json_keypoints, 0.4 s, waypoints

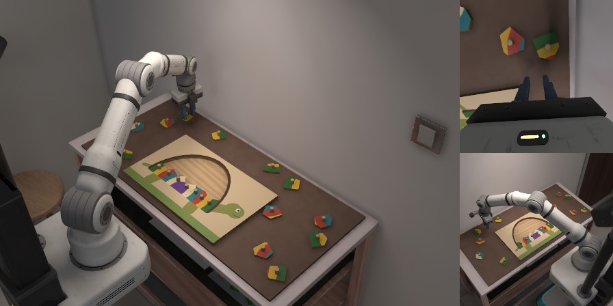R 676 322 876, 0 5 -100, 100 -10 0, 26. Base. Camera -346 -1012 2068, 52 57 -64, 72 -70 -3
{"arm": {"points": [675.6, 315.9, 996.4, 653.0, 323.9, 876.5, 699.2, 319.3, 876.5]}, "base": [0.0, 0.0, 0.000]}

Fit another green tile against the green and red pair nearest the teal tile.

{"arm": {"points": [711.5, 370.7, 992.7, 689.3, 377.9, 872.8, 735.8, 378.3, 873.2]}, "base": [0.1, 0.0, 0.000]}
